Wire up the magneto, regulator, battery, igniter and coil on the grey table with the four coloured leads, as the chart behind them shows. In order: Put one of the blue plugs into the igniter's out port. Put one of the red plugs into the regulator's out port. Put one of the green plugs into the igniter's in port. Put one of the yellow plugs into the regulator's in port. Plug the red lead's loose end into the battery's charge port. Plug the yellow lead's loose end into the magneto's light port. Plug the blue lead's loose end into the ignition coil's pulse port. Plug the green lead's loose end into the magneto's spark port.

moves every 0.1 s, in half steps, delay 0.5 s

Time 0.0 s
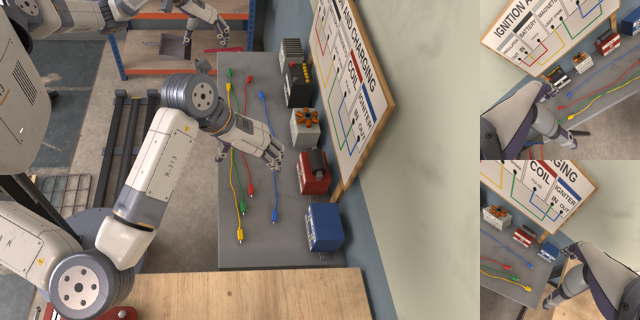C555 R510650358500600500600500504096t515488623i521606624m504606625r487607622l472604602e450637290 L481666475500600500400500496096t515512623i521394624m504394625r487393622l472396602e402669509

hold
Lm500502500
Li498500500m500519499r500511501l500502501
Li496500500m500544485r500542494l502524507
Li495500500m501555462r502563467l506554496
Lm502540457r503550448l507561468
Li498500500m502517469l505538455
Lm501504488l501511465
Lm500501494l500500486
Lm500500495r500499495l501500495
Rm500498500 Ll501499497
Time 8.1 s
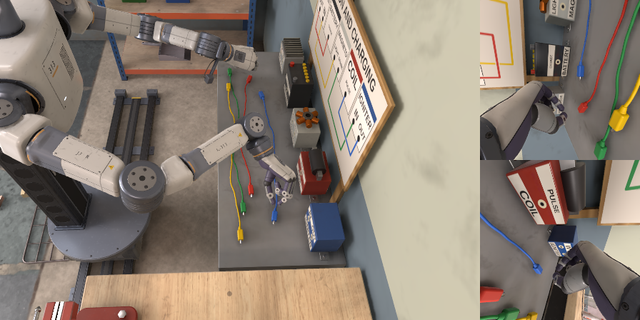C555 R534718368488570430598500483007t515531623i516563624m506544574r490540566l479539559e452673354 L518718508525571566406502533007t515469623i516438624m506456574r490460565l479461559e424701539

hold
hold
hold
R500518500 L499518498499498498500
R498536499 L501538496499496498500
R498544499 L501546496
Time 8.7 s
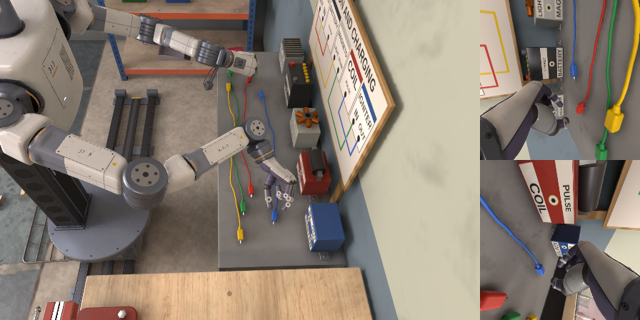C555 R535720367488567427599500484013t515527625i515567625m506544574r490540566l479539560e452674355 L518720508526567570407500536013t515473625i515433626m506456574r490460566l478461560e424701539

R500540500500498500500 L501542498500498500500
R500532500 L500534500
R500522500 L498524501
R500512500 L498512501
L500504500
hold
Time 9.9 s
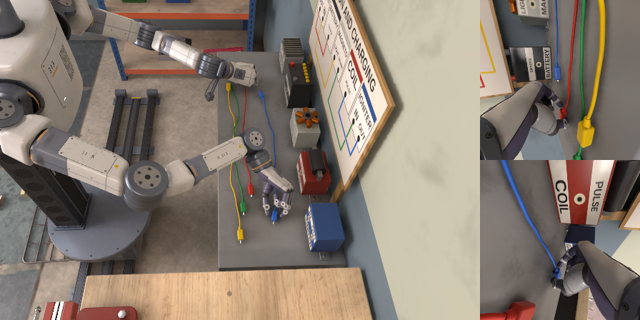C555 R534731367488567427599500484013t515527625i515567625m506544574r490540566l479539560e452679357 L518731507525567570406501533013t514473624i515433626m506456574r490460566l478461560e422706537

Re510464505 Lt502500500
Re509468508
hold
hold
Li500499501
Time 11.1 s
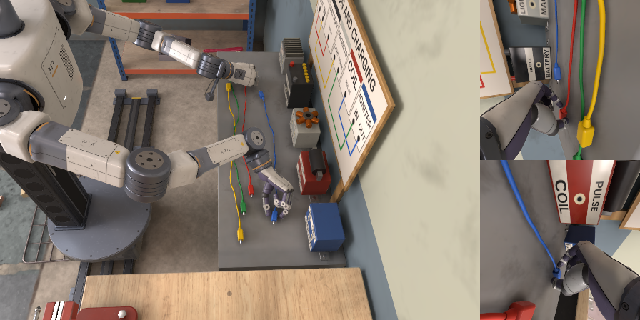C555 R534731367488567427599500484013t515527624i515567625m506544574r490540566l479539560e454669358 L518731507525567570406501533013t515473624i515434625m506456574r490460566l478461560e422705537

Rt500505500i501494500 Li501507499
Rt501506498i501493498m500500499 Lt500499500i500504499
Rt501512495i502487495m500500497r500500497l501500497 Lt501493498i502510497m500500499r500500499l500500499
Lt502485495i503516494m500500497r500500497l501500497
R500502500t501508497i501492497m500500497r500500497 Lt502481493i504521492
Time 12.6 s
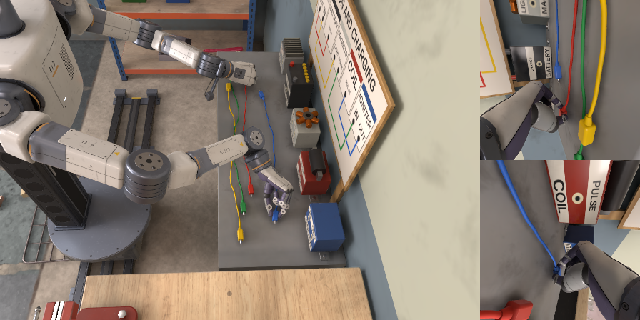C555 R534729366490568427599499486003t515535624i515561626m506544567r491540559l479539553e454667355 L518729509527566570406502534002t515466624i516442626m506456567r491460559l479460553e421705539

R495434423506476486500e442466400 L483446594521512479500
R492444429508462483500r500501499l500501499e424476393 L485454585523524479500
R492452436507452481500t501509497i502491497e412484396 L486460575522534481500r500498499
R493460440505448482500t501511497i502489496r500502499e404490405 L488470568521538486500
R496464443503448480500t501513496i502487495e407494421 L490472567520542488500t501490497i501511496
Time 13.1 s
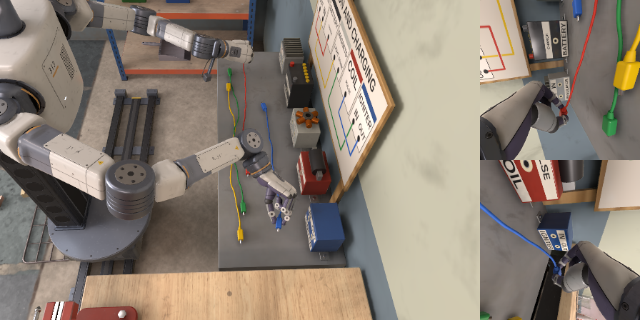C555 R534712350497570429599491487003t515535624i515561626m506545563r490541557l478541552e447657339 L515714529533555577406509533004t515467625i516442626m506455563r490459557l479459551e414697553

R501468444499448482500t501515495i502485495 L496474566517542493500i501510496
R505476445493448483500t502517494i503484494 L502478566512542499500t501489497i502512496
R510498464490448488500t502518494i503482494 L516494541505542505500t501490497i502510497
R513526488486448496500 L526514511500542508500
R514534506485454500500i502482493 L529524494499538511500i501510497
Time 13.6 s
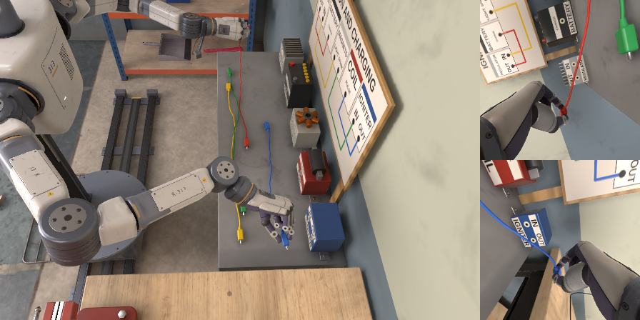C555 R534699334537571440593475527003t515535624i516560625m506545563r490543556l478542551e424652313 L513703549562532571422513562003t515467624i516442626m506455563r490457556l478458551e393683571

R508528514490462501500 L523520487498530509500t501489497i501512496
R502522516492468500500t502515495i502484494m500500499 L516516485498524509500t501490497i501511496
R501522516490468503500t502510497i502491497 L513520482499524511500t501491498i502510497
R503526518487466504500t501508498i501493498 L518520482499526513500
R505526519487464504500t501509497i501491497 L520524482501526516500t501490497e548456486
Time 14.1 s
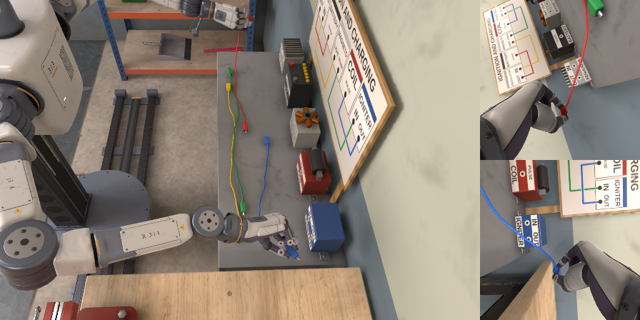C555 R537700327566562458569473568002t515536624i516560626m506545563r490543556l478542551e414653307 L518703556583532546450507586003t515467624i516441626m507455563r490457556l478458551e388671575

R505532524485460506500t501508497i501492497e537476527 L523530477502530520500t501489497i501511497
R504534528482454509500e544490531 L525534472503532524500t501490497i501510497
R505540532479454512500t501508498e547502534 L533534470504530528500
R510544535477456513500e549508540 L536536467506528529500
R514544535477460513500e550516544 L540536466507522525500
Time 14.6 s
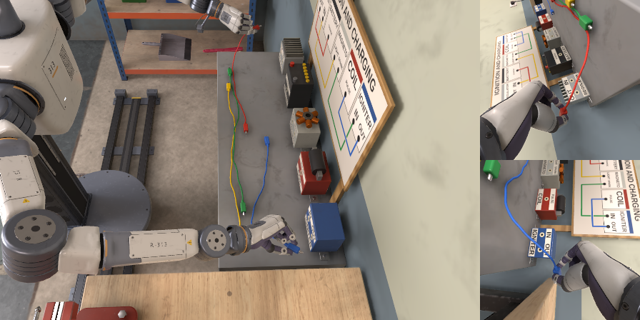C555 R538706332575560474544483588003t515535624i515560625m507545562r490543556l478542551e419647310 L523708551588541525471504596004t515467625i516442626m507455563r490457556l478458551e399658574

R520540534480468510500e548524545 L541534468508514521500
R522532527483480507500e543526540 L538528474506506515500
R524524520487490504500e535524534 L536520481505502509500
R517514510 L523514491
R507504504 L510504497
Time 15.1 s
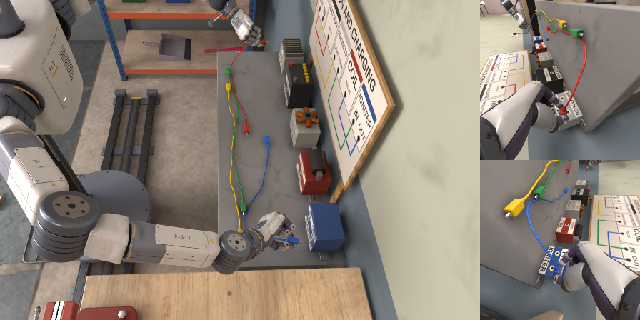C555 R540717342576565492507504600003t515535624i516560625m507545562r490543556l478542551e432648319 L531718542580560505497496600003t515467624i516441626m507455562r490457556l478458551e420653562

L500500500500498500500
R500496500
hold
hold
hold
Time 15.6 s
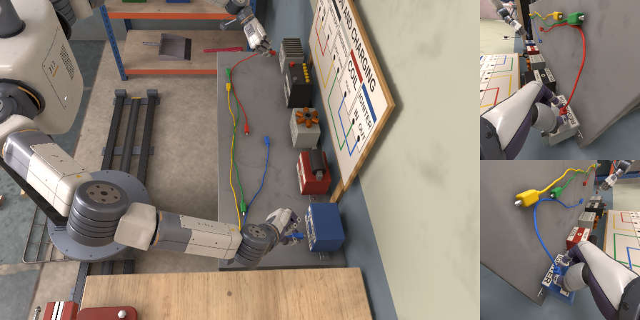C555 R545723346574567493496514599003t515535624i516560625m507545562r490543556l478542551e439653327 L538723538575566505500492600003t515467624i516441626m507455562r490457556l478458551e431655552

hold
R506500498 L504500501
R513500494 L511500501
R513502496e509516508 L513502501
R510502499 L511502501
R508500500 L509500502
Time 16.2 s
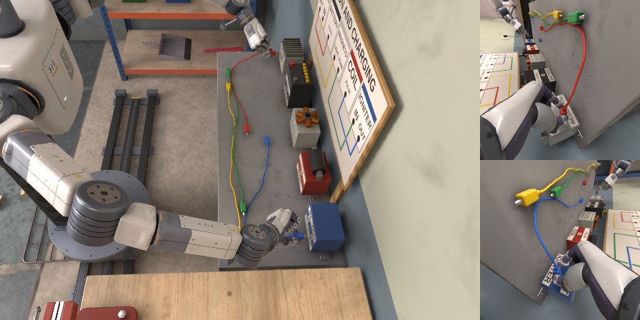C555 R545723346574567493497514599003t515535624i516560625m507545562r490543556l478542551e439652327 L538723538575566506499492600003t515467624i516441626m507455562r490457556l478458551e430655553

R508498500 L508498500
hold
hold
hold
R506500500t501511497i501491498m500500501 L507498502t501489497i502512496
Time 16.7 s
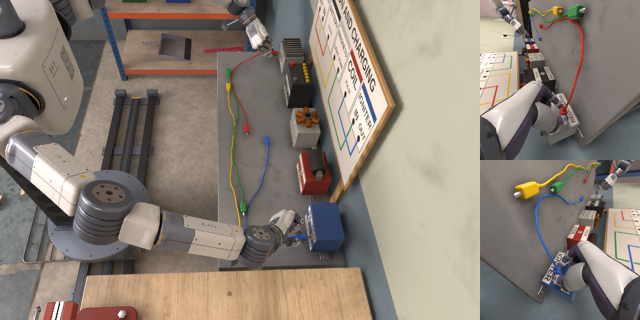C555 R548723345574567493497513599003t515535624i516560625m507545562r490543556l478542551e441655329 L541723539575566506499492600003t515467624i516441626m507455562r490457556l478458551e433657550

R510500499t501513496i502489497 L511498501t501487496i502514495
R515500500t501514495i502486496 L515500500t501485495i502516494
R516500499t501516494i503483494 L517502501t501482494i502518493
R518502499t501518493i503480492 L519502501t501479492i503521491
R520502498t501520492i504477491 L521500502t501477491i504523490
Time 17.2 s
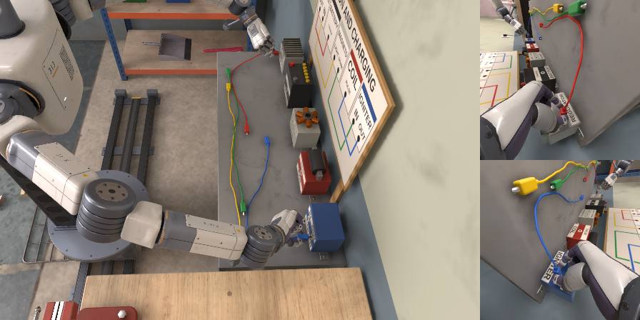C555 R549723345574567493497514599003t515535624i516560625m507545562r490543556l478542551e442656330 L541723539575566506499492600003t516467624i516442626m507455562r490457556l478458551e434657549

R523504500t501523490i505475489 L523502502t501474490i505526488
R525504499t500525489i504473488 L525504501t501472488i505528486
L521506500i504529486
R516504499t501526489
Rm500500499 Lt501474489
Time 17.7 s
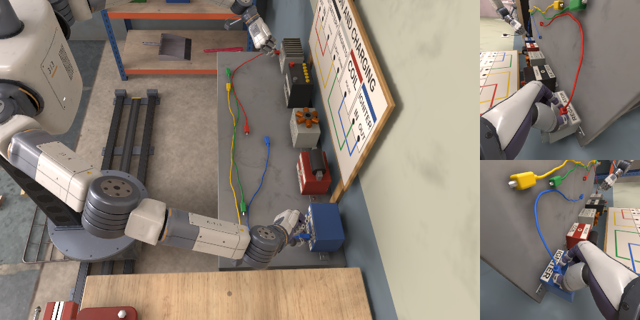C555 R550723345574567494496513599001t517537624i516561625m507545563r490543556l478542551e444658333 L543722539575566505500492600002t517466624i516442626m507455562r490457556l478458551e436659546

hold
R514506498t500520492i502479492 L517504501t501480492i504523490
R506504498t500507498i500493498m500500501 L506502500t500493498i501508498
R498500499t500499500i500501500m500500501 L498500499t500501500i501499500
R498500499t500497500i501503500 L496500499t500503500i500497500
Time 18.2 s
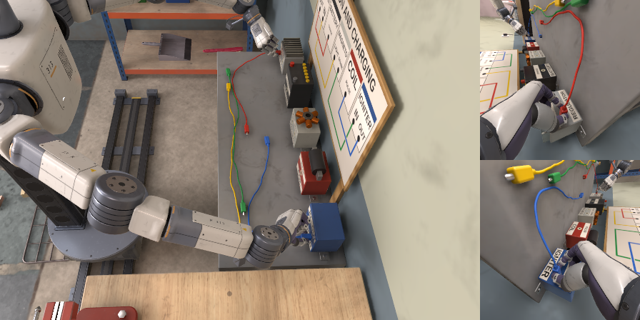C555 R552722345574567494496513599001t518537624i517560625m507545563r490543556l478542551e445659336 L544722539575566505500492600002t517465624i516442626m507455562r490457556l478458551e438661543

Rt501495500i501504500 Lt500504500i500495500
Rt499492500i499506500m500499505r500498504l500498504 Lt499508500i499491499m500501505r500502504l500501504
R498498501t498494500i498504500m500498507r500499503l500499503 L498498499t499506500i499494499m500501504l500501503
R488486503504500499500i498501500m500498507r500498507l501498505 L488486495496502499500t498502500m500501508r500502507l501502505
R476474505510500499500t498499500m500500506r500499504 L477474492489500499500t499499500m500500505r500500504l500500503
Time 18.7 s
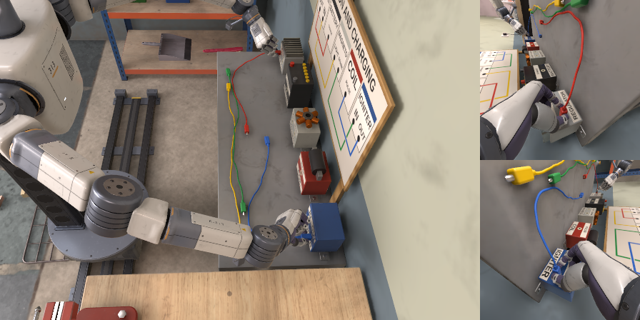C555 R551722345574567494497513599005t518534624i517563626m507545563r490543556l478542551e443657333 L544722539575566506499492600005t517468624i516440626m507455562r490457556l478458551e435658547

R467470509518506499500m500500502r500500504l500500502 L465470485482492501500i500501500m500499504r500500504l500500503
R463474515524516497500m500500502r500500502l500500502 L460474476473482501500m500500502r500500502l500500502
R460480522527526499500m500500502r500500502 L459482466468472505500m500500502r500500502
R461486524530532502500 L458486462467466507500r500500502l500500501
R463490525528536504500r500500502l500500502 L460488462467462509500m500500502l500500501
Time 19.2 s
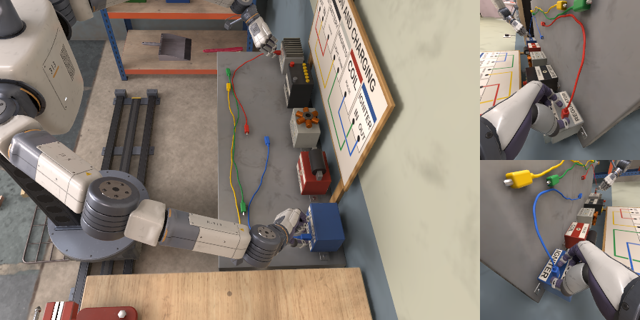C555 R549720346575567495497510599013t516527624i515567626m507543571r490541562l479539556e441655329 L541720538575566503500495600014t515474624i515432625m507457570r490459562l478460556e432656550

R463492525526540505500r500499501 L460492462470458511500r500501501
R466496528525542507500 L464494460473456514500
R468498528523542508500 L463498459476456517500l501501501
R468498528520542511500 L465498458480456518500
R468500528514544513500l501500500 L467500457485454519500
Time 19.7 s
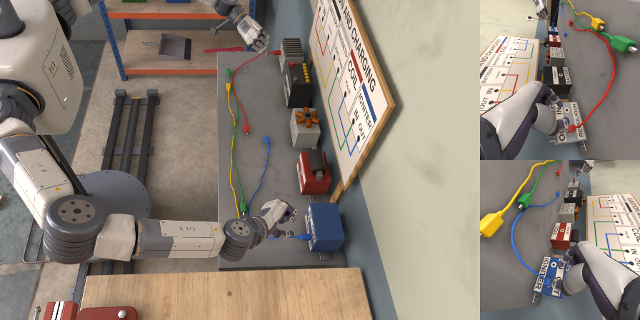C555 R540715350574567495517489598013t515527624i515567626m507543574r490541565l478539558e430652318 L532715530572569504477519596013t515473624i515433625m507456573r490459565l478460558e421652561

R469502530510546514500 L467502457490452522500e513470488
R469504532506546515500e516484514 L465504456494452524500e522484483
R470506534501546516500e524498518 L464506454503452524500e535498476
R468510532495546518500e535500527 L463510452513454523500e551498460
R468512534488546516500 L465512450521456521500
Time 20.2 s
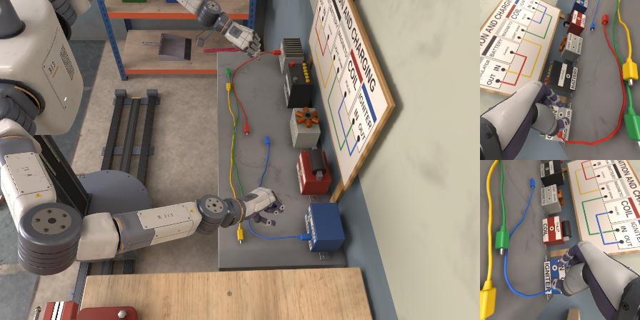C555 R531714357564575482554473580013t515527624i515567626m507543574r490540566l478539559e423649312 L521714520558581514438532572013t515473624i515433625m507456574r490460566l479461559e414647566

R472512533481544514500 L467512451528458517500
R474514532477542513500 L470516454533458513500
R477516529474540510500 L473518458538462508500
R480516524473536508500 L476518461537466504500
R483516521474530505500e554502578 L481518468534470503500e561510399
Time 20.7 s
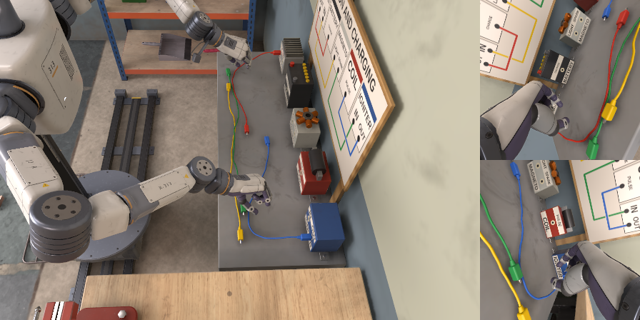C555 R520716366538583459587483546013t515527624i515567626m507543574r490540566l479539559e430645319 L509716507527589537407513535013t515473624i515433625m507456574r490460566l479461559e425643557

R487518518476524503500 L484520473527474501500
R489520513482518501500 L488520480521480500500
R494514508490512501500 L495514491512488499500
hold
R500500500 L500500500500500500500
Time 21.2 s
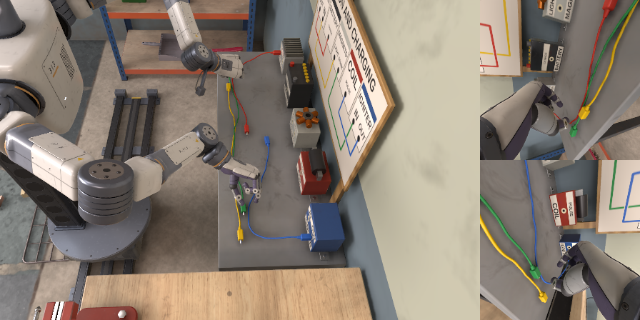C555 R513720372513573433599498516013t515527624i515567626m507543574r490540566l479539559e446644337 L501720498503574567400500505013t515473624i515433625m507456574r490460566l479461559e443643533

hold
hold
hold
hold
R500514500500498500500 L501514502
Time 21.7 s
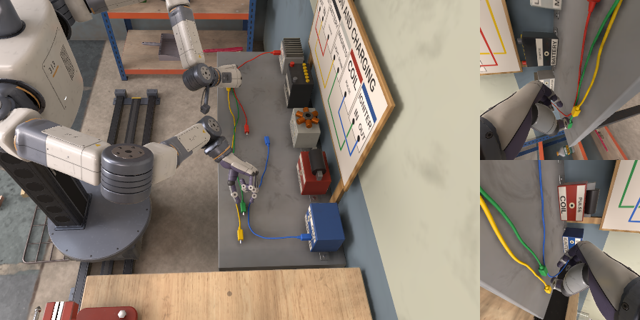C555 R512723374505567426600500507013t515527624i515567626m507543574r490540566l479539559e450646345 L499723496497567574400501495013t515473624i515433625m507456574r490460566l479461559e448646524

R499528498 L501528502500502500500
R499536498501498502500 L501536502
R500532500501498502500 L501530502
R500526500500498500500e498526494 L499526502
R498518501e498530492 L500518500e504506491
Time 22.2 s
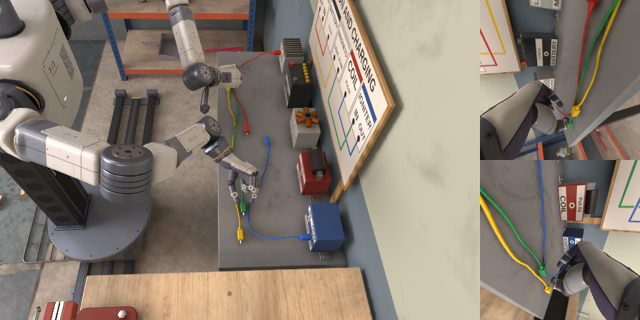C555 R512724374506567426600500507013t515527624i515567626m507543574r490540566l479539559e450647345 L499724496497567574400501495013t515473624i515433625m507456574r490460566l479461559e448647524

R500510500 Le504500491
L499504498
L500504500
hold
hold
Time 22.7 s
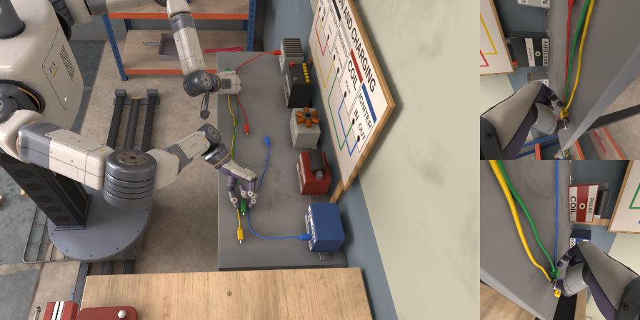C555 R512731374507567426600500509013t515527624i515567626m507543574r490540566l479539559e451653345 L499731496497567574400500496013t515473624i515434625m507456574r490460566l479461559e449652523

Rt501504501i500494500 Lt500495500i500504500
Rt501504500
Rt501505500i501494500 Li500504500
Rt501506500i501493500 L500504500501500502500t500496500i501505500
Ri501493500 Lt500496500i501506500
Rt502506500i501492500 L498504501t500496500i501507500
Rt502504499i501495499 Lt500496500i501504499
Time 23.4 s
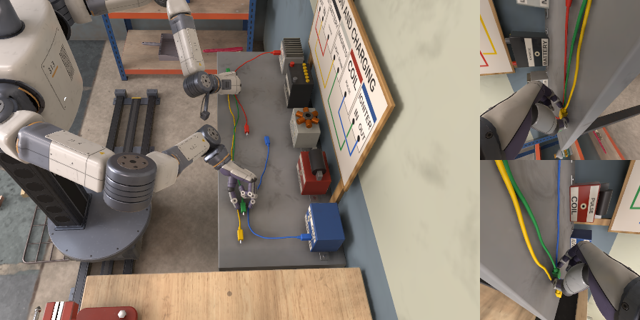C555 R512731374507567426600500509010t514529625i515563626m507543574r490540566l479539559e451654345 L499731496498567574400501496009t515470624i515435625m507456574r490460566l479461559e449651523

Rt502512497i502487496m500500499r500500499l500500499 Lt500497499i501507498
Rt503521494i504479492m500500497r500500497l500500497 Lt501491497i502514496m500500498r500500498l500500499
Rt503526491i504477490 Lt502485495i503520494m500500497r500500497l500500497
Ri503478490m500500497r500500497l501500497 Lt502482493i504523492m500500497r500500497l501500497
Ri501478490m500500497r500500497 Lm500500497r500500497
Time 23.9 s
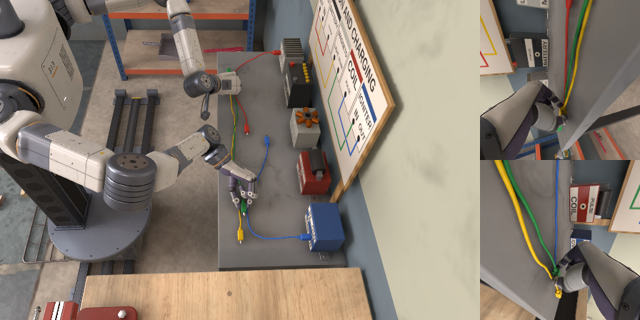C555 R512731374507567426600500509004t513532625i516558627m507543574r490540566l479539559e451654345 L500731496498567574400501496004t515466625i515436627m507456574r490460566l479461559e449651523

Rm500500497l501501498 Lt503483494m500500497r500500497l501499498
Rt507524492m500500497r500500497l500500498 Lm500500497r500500497l500500498
R500496494 L500496506498500501500m500500497r500500497l500500498
R500480485501500498500m500500497r499501497l500500498 L501480516498500499500m500500497r500500497l500500498
R502462472503504495500 L504464536499496496500m500500497l500499498
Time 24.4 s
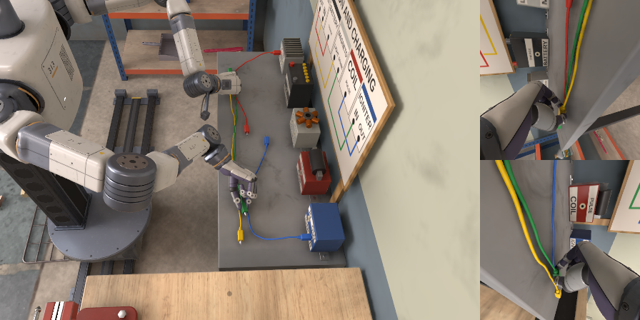C555 R512731374507567426600500509002t510533625i516556627m507543570r491540562l479539555e451654345 L500731496498567574400501496001t513463623i515438626m507456571r490460563l479461556e449651523

R504450457504508493500m500500497l500501498 L507452554498490492500
R506442440505512490500 L510444572497484490500m500500497r500499498l500499498
R509436423505516488500m500501498r500501499l500501499e464468446 L516438593496480487500e465464558
R512434409509512487500e453468437 L518436605492482486500e451462570
R513432401515504485500e431472420 L518436615484490486500m500499499r499498499l500499499e432466590
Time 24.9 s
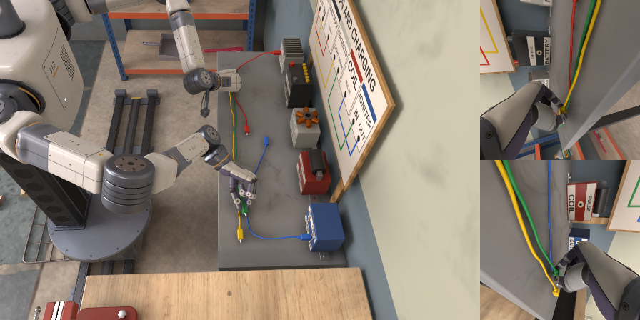C555 R512727371507568427600498508002t510533625i517556627m507543566r490540558l479540553e449652341 L500727500498568574400502495001t514464624i516439626m507456566r490460559l479460553e447649527

R512436403520490484500m500501499r500502499e411484407 L515440610475508486500
R510442410526476482500e391496402 L513446602468526484500e379506624
R508450419527464480500e380510407 L510452593467538480500e363524618
R509458431523458479500 L510460585473542477500
R517472449513454480500 L514468571480546474500
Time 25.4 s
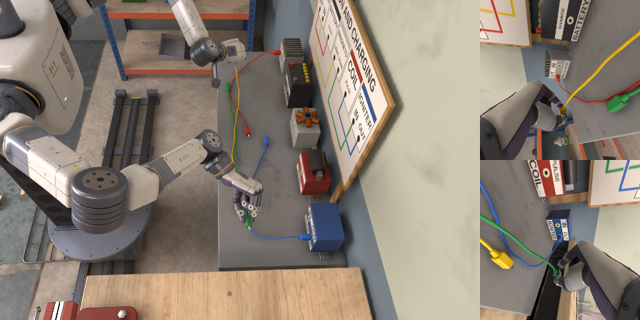C555 R515711350508573432599487498002t510533625i517556627m507544563r490541557l478541551e437644325 L504712524496573568403512481001t514464624i516439626m507456563r490459556l478459551e435640545

R530492473503450482500 L519476561491546476500
R534512501496448487500 L524490541500548479500
R529522521491446490500 L531508514508550485500
R523528529488448493500 L530524487512552490500
R521530529488448495500 L528528473514554492500
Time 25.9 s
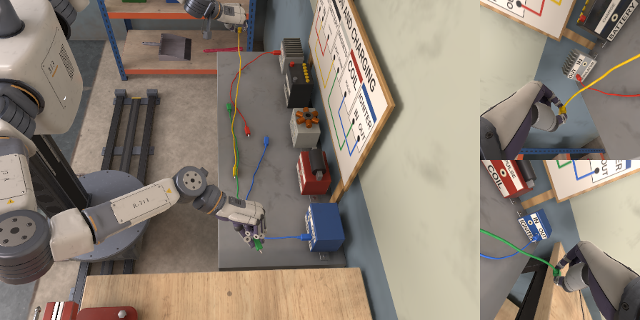C555 R519699331539580455592469524002t510533625i517556627m507545562r490543556l478541551e409647305 L509700547528586543404527508001t514464624i516439626m507455562r490458556l478458551e403644571

R519528530488450495500 L526528468516554491500
R519526532486450494500 L526530466519554493500
R520528534484452496500 L524530466519554495500
R519528532482452497500 L526530466519554495500e549492476
R521526531482452497500 L526532466521552494500
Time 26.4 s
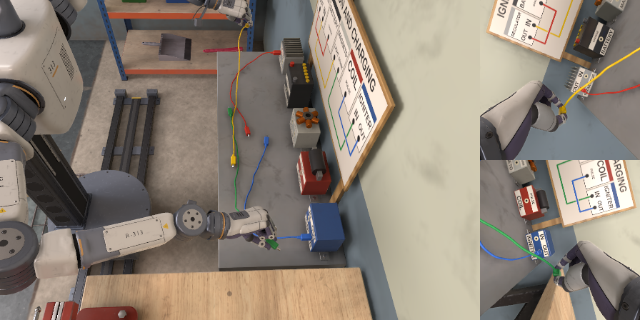C555 R527704336563573473567466566002t510533625i517556627m507545562r490543556l478541551e408649304 L517702549555578529422536551001t514464624i516439626m507455562r490458556l478458551e397648574

R522528533480452497500e553514533 L526534466522550496500
R525530537480454497500e557522538 L531530462524550495500e561518466
R527536538479456500500e564522548 L536536459524550497500e565530459
R532534539482462501500 L538540460523542500500e565532452
R536532540482470501500 L541536461520532498500
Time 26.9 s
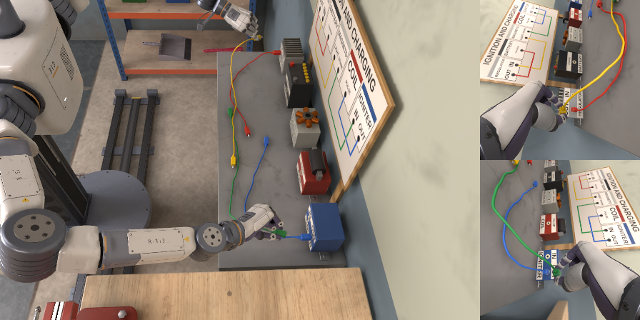C555 R532711345573568494530476592002t510533625i517556627m507545562r490543556l478541551e420647310 L524710539570570512459527587001t514464624i516439626m507455562r490458556l478458551e409646568

R536528531485480500500 L539530468516522499500
R531522520487490499500e534526540 L536522479514512498500e527510471
R522512510491496498500 L528514488510504497500e529514471
R510504505 L513504494504502499500e516506483
hold
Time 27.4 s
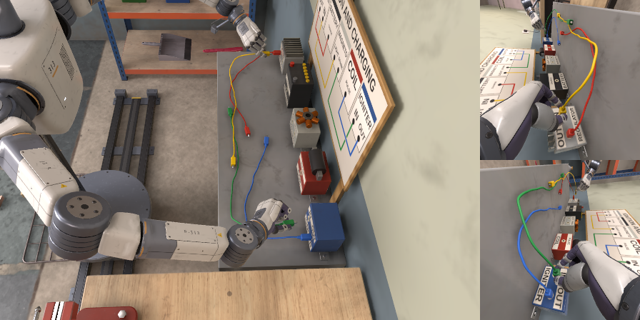C555 R540719356573568509494493600002t510533625i517556627m507545562r490543556l478541551e436653323 L533719528573568497497507600001t514464624i516439626m507455562r490458556l478458551e426652557

hold
R500498500 L500500500
hold
hold
hold
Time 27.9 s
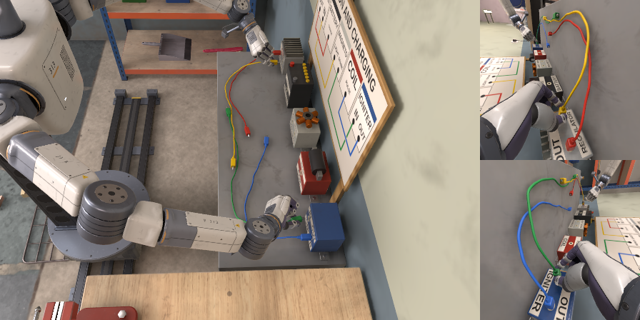C555 R545723359573568508489500599002t510533625i517556627m507545562r490543556l478541551e441657329 L539722525574567497504500600001t514464624i516439626m507455562r490458556l478458551e433655550

hold
R496500501t507522493i503478491l500501500
R494500500t507521494i503480492
R493500498t507520494i503481493
R493500498t506518495i500482493
Ri496482493
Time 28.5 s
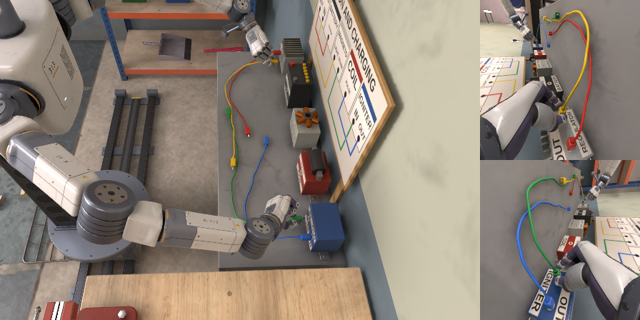C555 R545722358573568508489500599002t510533625i517556627m507545562r490543556l478541551e441656329 L539722525574567497503500600001t514464624i516439626m507455562r490458556l478458551e433655550

Rt508516496
Rt508517495i503482494
Rt506517495
hold
Rt503518495
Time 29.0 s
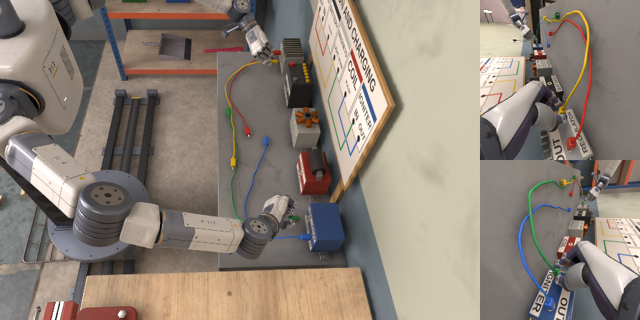C555 R544722358573568508489500599002t509534625i516557627m507545562r490543556l478542551e440656328 L539722525574567497503500600001t514464624i516439626m507455562r490458556l478458551e433655550

R504500501500506500500 L501500502
R507500502500512500500t502517495 L503502503
R509500502500514500500 L505502505
R509502502500512500500 L507502502
R511502501500508500500 L507500502
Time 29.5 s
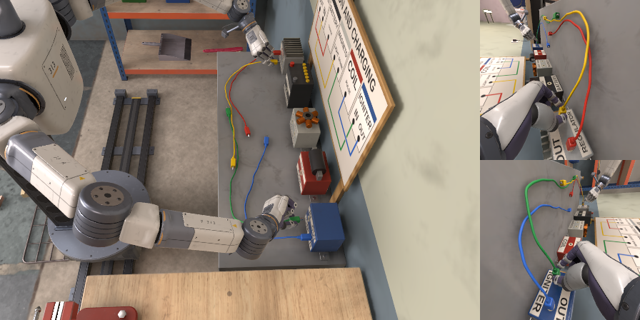C555 R544722358573568508489500599003t512533625i516557627m507545562r490543556l478542551e440656328 L539722525574567497503500600001t514464624i516439626m507455562r490458556l478458551e433655550

R509500502 L508500500
R509500502 L508500500
R508500500 L508500500
hold
hold
